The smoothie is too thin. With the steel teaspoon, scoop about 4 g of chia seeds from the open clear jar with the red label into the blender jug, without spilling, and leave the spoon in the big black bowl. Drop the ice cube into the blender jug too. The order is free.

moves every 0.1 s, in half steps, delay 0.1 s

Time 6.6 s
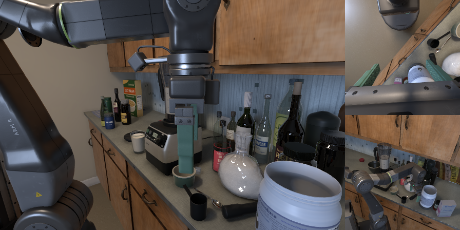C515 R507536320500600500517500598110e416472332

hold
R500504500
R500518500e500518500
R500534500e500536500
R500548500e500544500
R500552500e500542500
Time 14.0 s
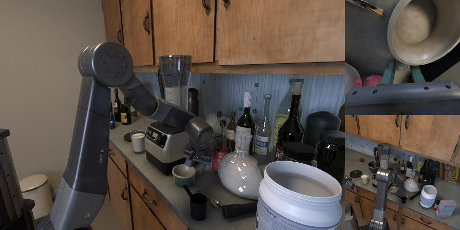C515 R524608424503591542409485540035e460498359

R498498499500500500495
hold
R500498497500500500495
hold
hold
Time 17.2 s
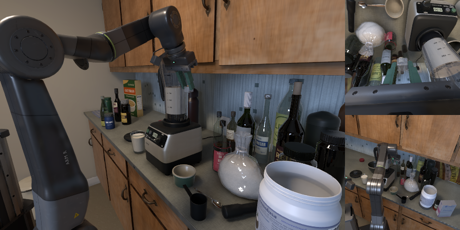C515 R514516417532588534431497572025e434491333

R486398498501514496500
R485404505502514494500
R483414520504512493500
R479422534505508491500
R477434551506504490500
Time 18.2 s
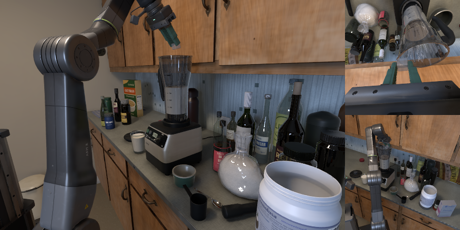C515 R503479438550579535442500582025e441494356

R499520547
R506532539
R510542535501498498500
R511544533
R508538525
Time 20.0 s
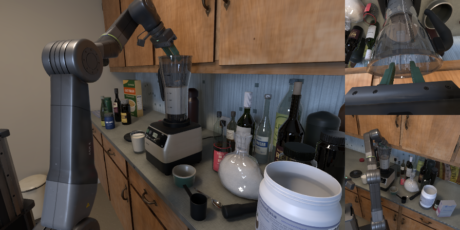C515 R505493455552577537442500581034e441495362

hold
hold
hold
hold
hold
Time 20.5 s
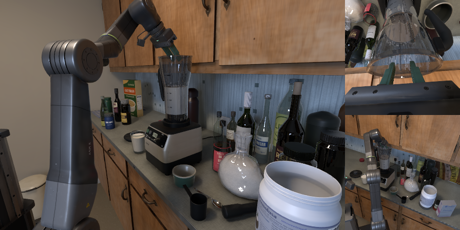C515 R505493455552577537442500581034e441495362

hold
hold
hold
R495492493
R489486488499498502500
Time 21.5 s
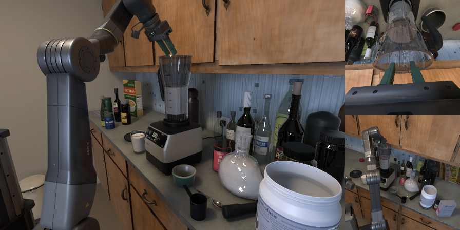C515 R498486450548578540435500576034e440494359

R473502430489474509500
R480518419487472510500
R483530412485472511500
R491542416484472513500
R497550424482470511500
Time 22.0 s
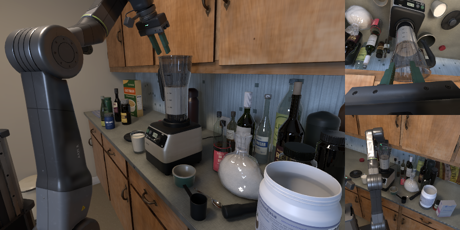C515 R491487431531586541419501559034e437491342

R505560433481470507500
R513570442480470504500
R520580452480470502500
R527588460482470500500
R530592465480470499500
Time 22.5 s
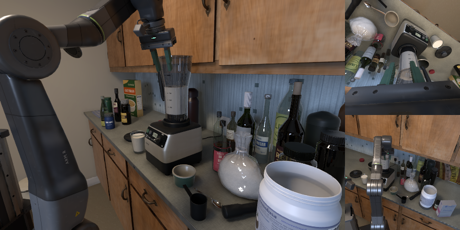C515 R494505415516593532406504534034e433491331

R531594466480470499500
R533594468480470499500
R533592465480472499500
R533592465480472499500
R531592466480470499500
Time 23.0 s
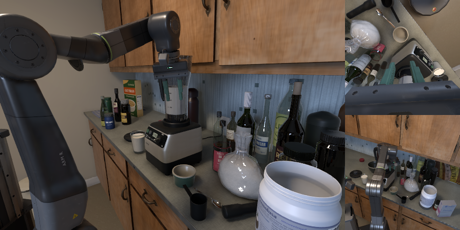C515 R502530406509598518400508505034e432491331

R531592466479470497500
R534592466479470497500
R534592466481470497500
R533592465481470497500
R533592465480470499500
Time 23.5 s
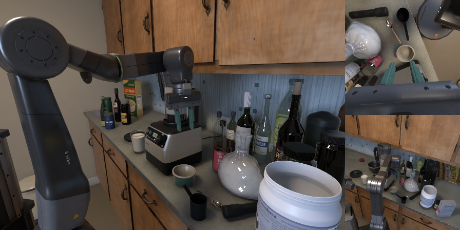C515 R511555397508600502403508476034e436491336

R531592466480470499500
R532590469483472498500
R530586471483474498500
R528582477486478498500
R521576484490484499500
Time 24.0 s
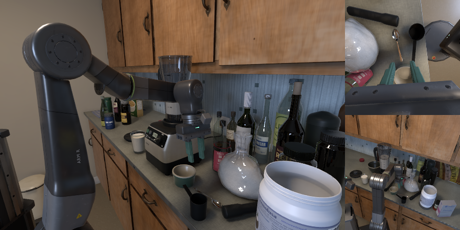C515 R520580389510599487413502450034e444492344

R515568492494490498500
R511560496
R507548501498498499500
R506538502
R502526501
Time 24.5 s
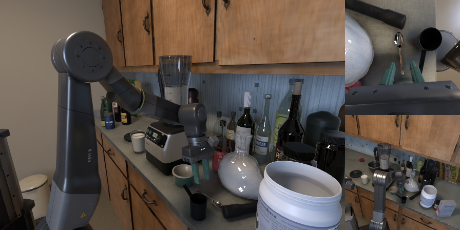C515 R524598387512598483418500442034e452494352

R501514498
hold
R500500500
hold
R498500499
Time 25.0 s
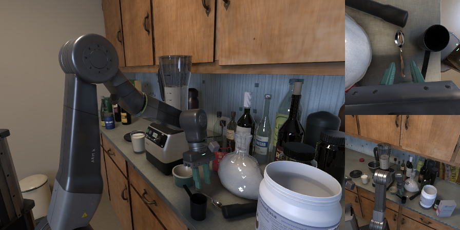C515 R525602387512598483418500442034e454495354

R500500497500500500495
R500502497
R498506499
R498508499500500500497
R498508499
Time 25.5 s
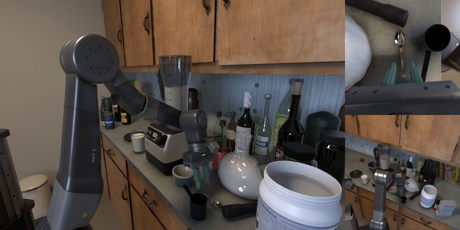C515 R525603387512598483418500442029e454495354

R498510499
R498510499
R501510498
R501510498
R498510499
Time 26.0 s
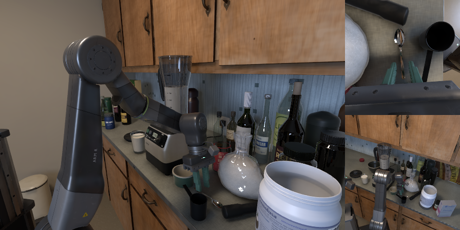C515 R525605388512598482418500442028e455495355

R498508499500502500500
R498508499
R500510500
R498510499
R500510497
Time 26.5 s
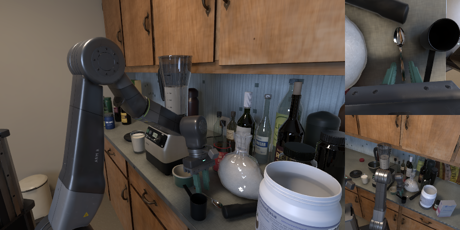C515 R525608388512598482418500443028e456496357

R500510497
R498510499
R498510499
R500508500
R500508500
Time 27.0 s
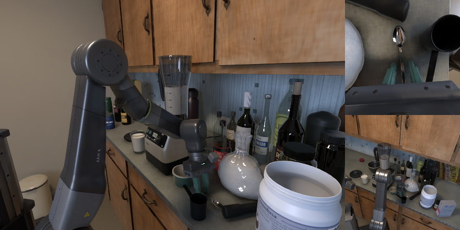C515 R525611388512598482418499443028e458497358

R500508500
R498510499502502501500
R498498499500500500500
R500498497500500500500
R500500497
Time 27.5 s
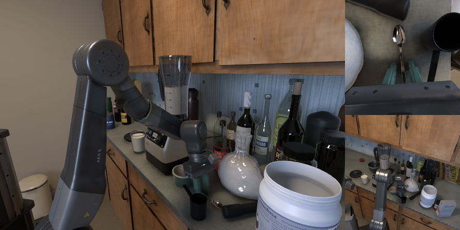C515 R525612388512598483418500443028e458497358

hold
hold
hold
R498502499500500500493
R498504499
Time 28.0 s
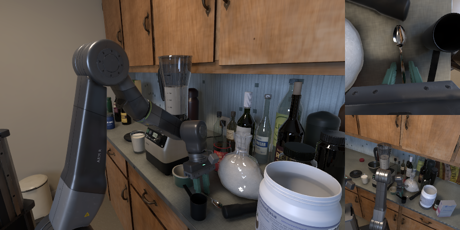C515 R525612388512598483418500443028e458497358

hold
hold
R498504499500500500493
hold
R500504497500500500494
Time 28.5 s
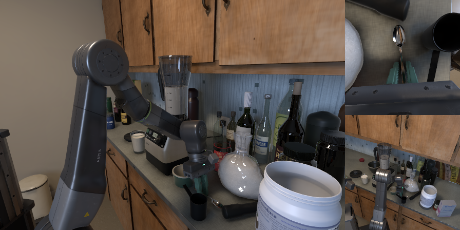C515 R525612388512598483418500443015e458497358

hold
R501504498500500500497
hold
hold
R500496497500500500497
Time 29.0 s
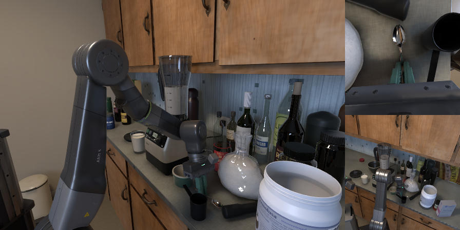C515 R525612388512598483418500443007e458497358

R500486497
R501468496
R501452496
R501438496
R497434497502496501500
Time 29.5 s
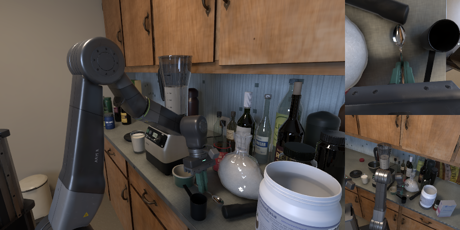C515 R525606388512598483418500443006e456496356

R483442504502486504500
R467454514503472508500
R451468524504458511500
R441478529505446515500
R438484529505442515500
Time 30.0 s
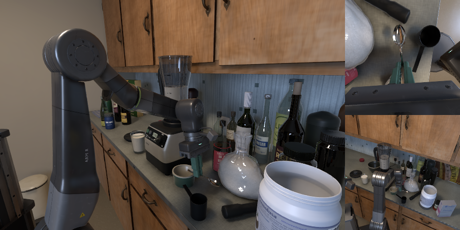C515 R519593390510599487430497428006e447493348

R442486527505440515500
R447484525507440516500
R451484524507442516500
R458484522507442516500
R465486520506442518500
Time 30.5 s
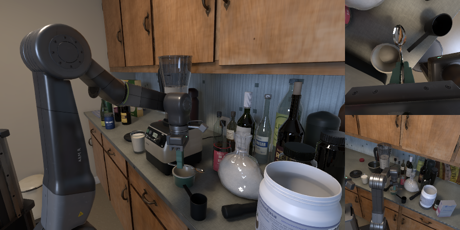C515 R504588398500600495479495402006e442492344

R473492516504446520500
R480498511502452523500
R489504507499460526500
R496512502495466527500
R500518497492472528500
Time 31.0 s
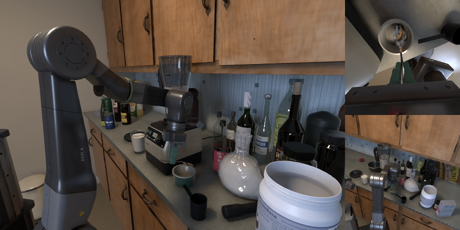C515 R497587402483598494526499404006e445492348

R503522497491478529500
R505524497492484525500
R505526497493490518500
R503524497495494512500
R501522498496498507500
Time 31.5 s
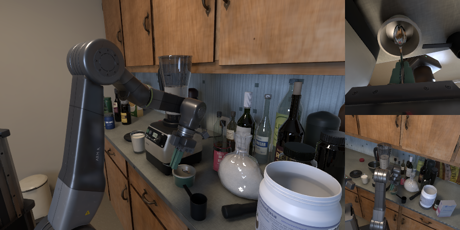C515 R498593402463591482544500410006e456497360

R501516498498500506500
R500510500
hold
hold
hold
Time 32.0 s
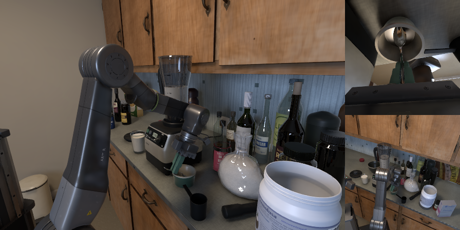C515 R498597402459589480545500411006e459499363

R500500497500500500518
hold
hold
hold
hold
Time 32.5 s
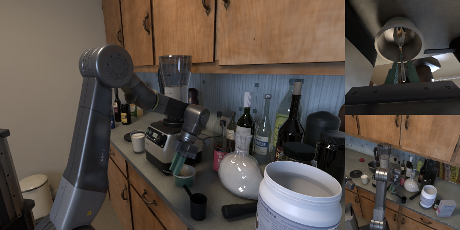C515 R498597402459589480545500411024e459499363

hold
R500494500
R500488500
R503478500
R506468500501500498500
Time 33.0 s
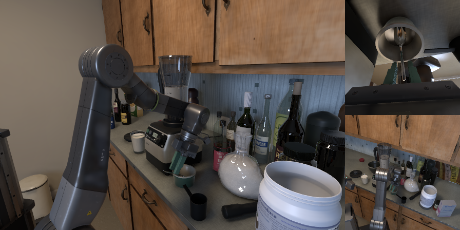C515 R498596402459589480545500411024e459498363

R504462501504500493500
R498462499509500484500
R494470495513500472500
R487482491518500463500
R482492490522500456500
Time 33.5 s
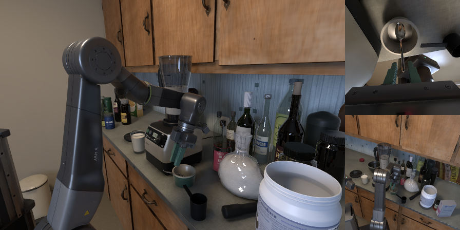C515 R499588402470594485545500411024e452495356

R481494489523500451500
R481494489525500450500
R481494489525500450500
R479494487525500450500
R479496487525500450500
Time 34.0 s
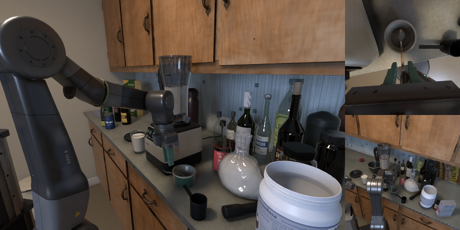C515 R494586400513599506545500411024e433491331

R478498486526500451500
R475500486525500453500
R476500488522500459500
R481500492519500466500
R487500494514500475500
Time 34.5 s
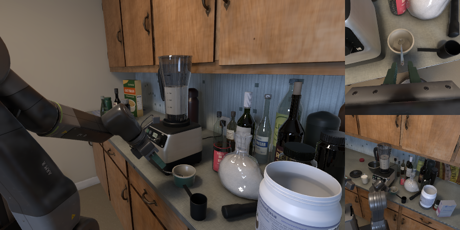C515 R488585396553580526545499411024e428494307

R491500495510500482500
hold
R498500499503500497500
hold
hold
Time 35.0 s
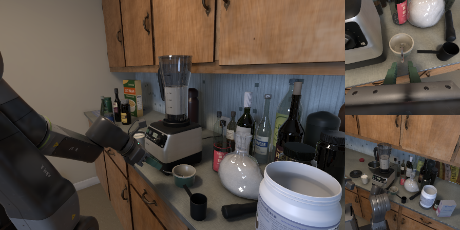C515 R485585395564570533545500411024e430495302

hold
hold
R503500500
R504500501
hold
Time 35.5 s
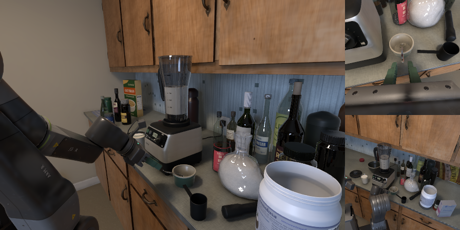C515 R485586395564569533545500411024e430495303

hold
R500500500
hold
hold
R504502501
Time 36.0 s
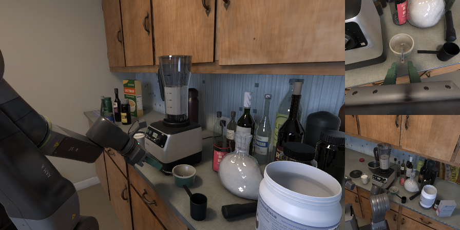C515 R485586396564569533545500411024e430495303

R506506502
R510512506
R515516507
R521522510
R524524512
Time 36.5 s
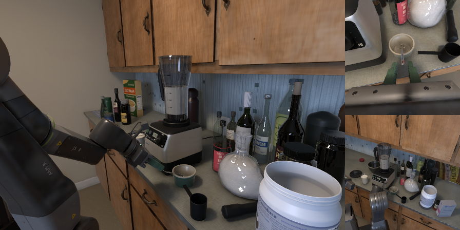C515 R487588397564570532545500411024e429494308

R524526512499502502500
R521524510
R516518506
R510510503
R504504501
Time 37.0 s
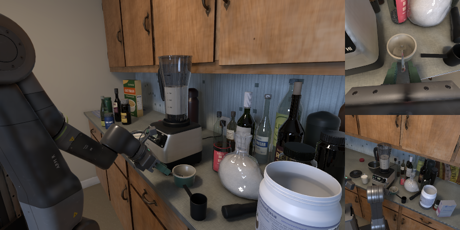C515 R493594400564570531544500410024e429492320

hold
R501500498
hold
R501500498500500500476
hold
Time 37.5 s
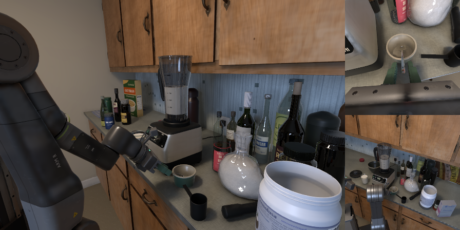C515 R493595400564570532544500410024e429492321

hold
hold
hold
hold
hold
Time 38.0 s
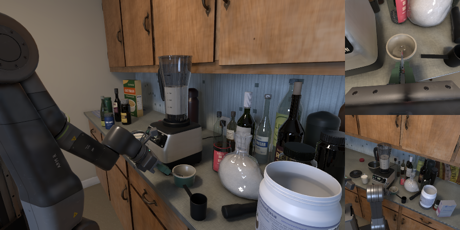C515 R494595400564570532544500410008e429492321

hold
R500494500
R498486499501500498500
R495476496503500497500
R494466495503500497500
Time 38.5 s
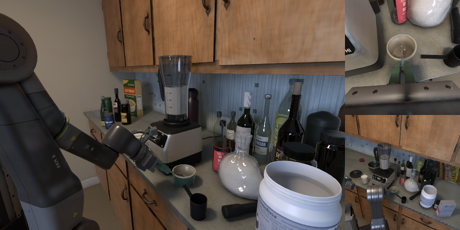C515 R493593400564570532544500410008e429492320

R497454497502500494500
R502446501502500494500
R512444505502500494500
R523440510504500493500
R537438516504500493500
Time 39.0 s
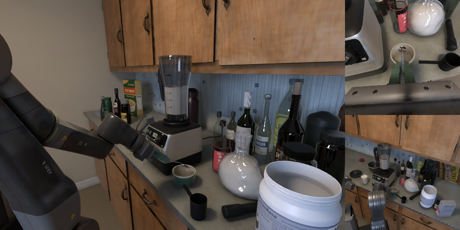C515 R493581400567566533544500410008e427494309

R546438521502500494500
R553438524502500494500
R556438527504500493500
R557446525
R559454527502498494500
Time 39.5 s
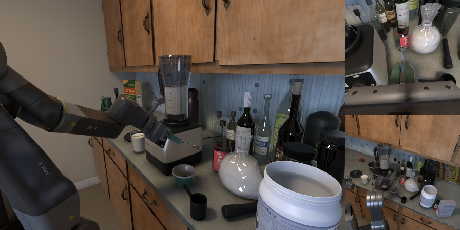C515 R505565406571561535545500411008e425493311

R560466528502498494500
R560480528
R557492528503500497500
R554498526
R546502521
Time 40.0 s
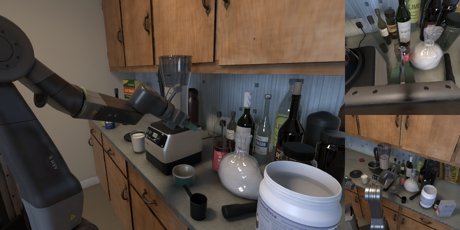C515 R521557413572559537546500411008e428491323

R537502516501502498500
R525502511
R515500507
hold
R501500498
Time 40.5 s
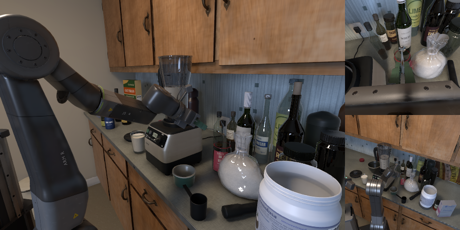C515 R530558418573558537545500411008e433491332

hold
hold
hold
hold
R500498497
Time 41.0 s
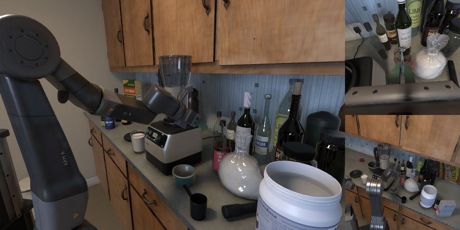C515 R530558418573558537545500411008e433491332

R498498496
hold
hold
hold
R502502501499498502500
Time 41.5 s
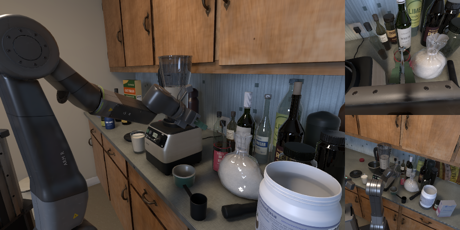C515 R530558418573558537545500411008e433491331

R506508502498498506500
R513514506495500509500
R519520511493502515500
R522522514489502522500
R522520514486500525500
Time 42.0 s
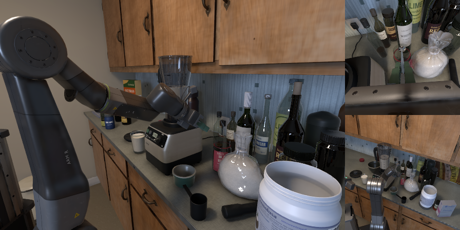C515 R532561419569564535545500411008e435491335

R522514511487500528500
R522512511485500529500
R522512511485500529500
R524512512485500529500
R525514511484500531500
